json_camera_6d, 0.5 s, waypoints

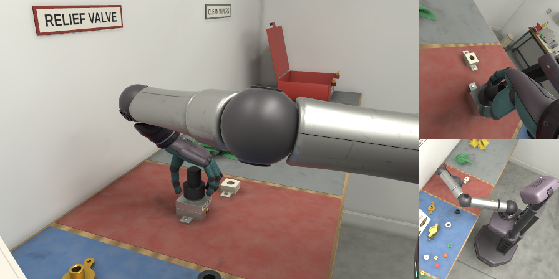R -36 110 837, -1 94 35, 99 -5 16, 56, tips 15 11 124, 21 81 125, 5 82 125, -13 77 121, -27 79 110. Camera 461, 0 -94 -35
{"arm": {"position": [-0.036, 0.110, 0.837], "rotation": [-0.163, -0.345, 0.924, 0.987, -0.050, 0.156], "gripper": 0.056, "thumb": [0.015, 0.011, 0.124], "index": [0.021, 0.081, 0.125], "middle": [0.005, 0.082, 0.125], "ring": [-0.013, 0.077, 0.121], "little": [-0.027, 0.079, 0.110]}}

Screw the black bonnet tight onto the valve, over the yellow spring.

{"arm": {"position": [-0.040, 0.109, 0.832], "rotation": [-0.987, -0.059, 0.150, 0.161, -0.348, 0.924], "gripper": 0.058, "thumb": [0.015, 0.010, 0.124], "index": [0.021, 0.084, 0.125], "middle": [0.005, 0.085, 0.125], "ring": [-0.013, 0.083, 0.121], "little": [-0.028, 0.086, 0.110]}}
